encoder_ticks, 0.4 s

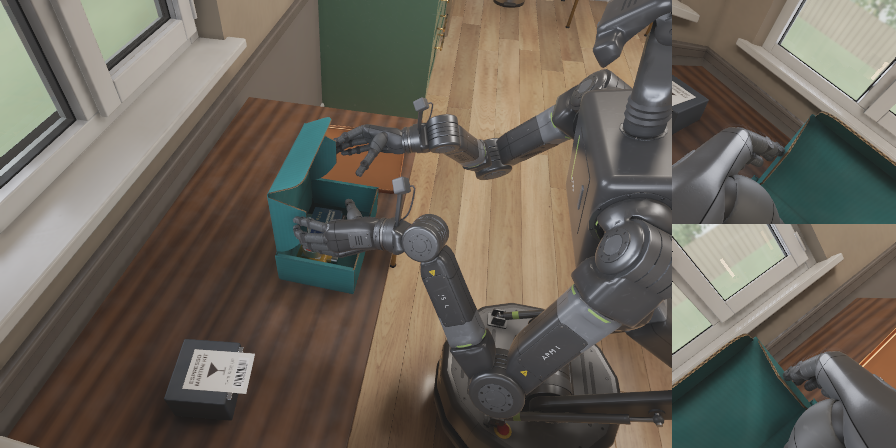R joints 41 18 -35 123 -6 -74 114, 583 -60 919, 65 68 -34, 72 -69 0, 96, tips 15 -13 123, 21 102 125, 4 106 126, -13 106 122, -28 101 104. L joints 34 18 -19 126 4 -69 100, 584 126 920, 64 -69 -34, -73 -68 0, 96, tips 15 12 123, 21 -103 125, 4 -107 125, -13 -107 121, -28 -104 102. Torso joints 171. Base. Camera 387 760 1590, 18 -66 -73, -97 -25 -2
2519,2251,1653,3446,1977,1207,3342,96,15,-13,123,21,102,125,4,106,126,-13,106,122,-28,101,104,2434,2258,1835,3477,2094,1258,3186,96,15,12,123,21,-103,125,4,-107,125,-13,-107,121,-28,-104,102,171,0,0,2048

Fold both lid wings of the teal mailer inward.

2521,2263,1656,3449,2021,1232,3324,96,15,-12,124,21,102,126,4,106,126,-13,107,122,-28,104,102,2435,2272,1837,3476,2142,1276,3168,96,15,12,123,21,-101,126,4,-106,125,-13,-106,122,-28,-104,102,171,0,0,2048
